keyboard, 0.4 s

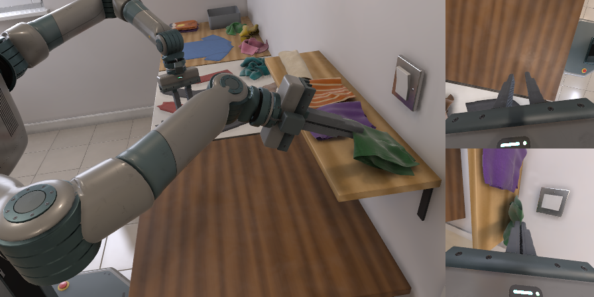R 207 385 585, 91 40 9, 40 -92 4, 3. L -183 596 1066, 8 98 -16, -90 0 -43, 28. Base. Camera 1528, -6 56 82, 99 11 0

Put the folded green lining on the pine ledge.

R> a14 f24 s1 i1 l2
